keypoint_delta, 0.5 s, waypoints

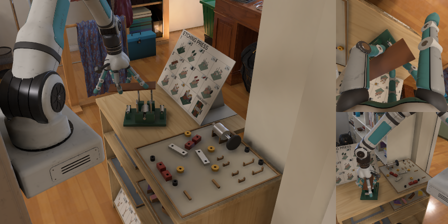R -193 676 1213, 10 100 -1, 0 1 100, 59, tips 0 -38 146, 100 -32 140, 21 30 146, -21 30 146, -104 -34 137. Base. Camera 842, 0 55 83, 100 1 0

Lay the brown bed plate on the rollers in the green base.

R494570510500500515500499487t500517493i504499496m493488495r506487495l494498495 B500500500
